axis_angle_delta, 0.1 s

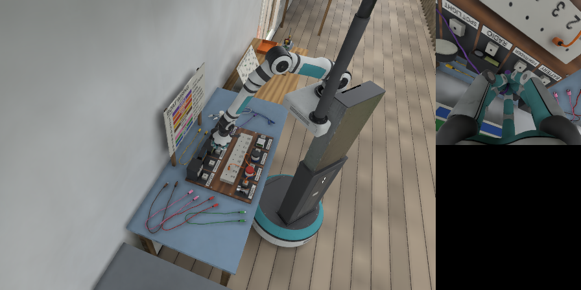R 266 541 949, 18 6 -98, -28 96 1, 1, tips 0 -8 144, 8 -3 144, 4 7 144, -5 8 145, -9 -3 145. Base. Camera -631 1116 2196, 55 -35 -76, -49 -87 4

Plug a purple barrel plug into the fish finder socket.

position: -1.5 2.9 -2.7; rotation: 0.57 -0.08 0.81 4.9; gripper: 3.6; thumb: 0.0 2.7 -2.3; index: -3.6 1.2 -3.7; middle: -2.2 -3.1 -3.8; ring: 2.2 -3.1 -3.8; little: 3.7 1.3 -3.8
base: 0.0 0.0 0.0
